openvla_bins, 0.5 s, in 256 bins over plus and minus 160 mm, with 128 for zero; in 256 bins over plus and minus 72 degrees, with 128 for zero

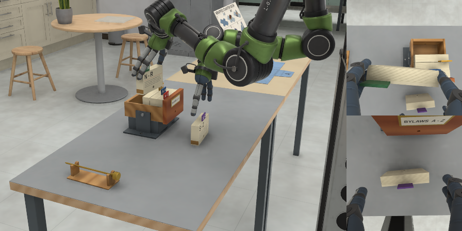R 95 -38 1590, -8 91 40, 35 -35 87, 126, tips 0 -79 144, 12 77 145, -12 78 144. L -82 -158 1541, -35 78 52, 50 -32 81, 120, tips 0 68 146, 12 -69 147, -12 -69 147. Base. Camera 691, 0 -93 -37

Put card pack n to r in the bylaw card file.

128 128 128 128 128 128 255 128 128 128 128 128 128 128 128 128 117 125 203 128 122 125 212 128 128 128 128 128 128 128 128 128 128 128 128
